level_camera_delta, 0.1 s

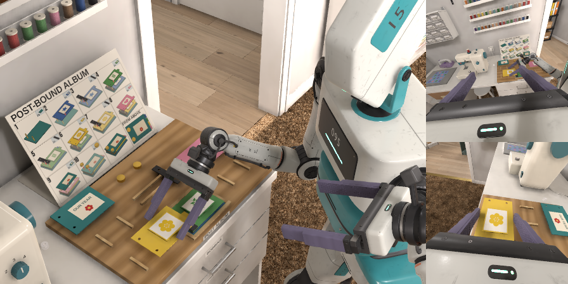R -134 1195 1023, -50 57 -66, -79 0 61, 99. L 162 798 720, -78 37 50, 56 6 83, 128. Base. Camera 1279, -1 66 75, 100 1 0

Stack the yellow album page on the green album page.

R530502543500499500491 L500500500 B500500500
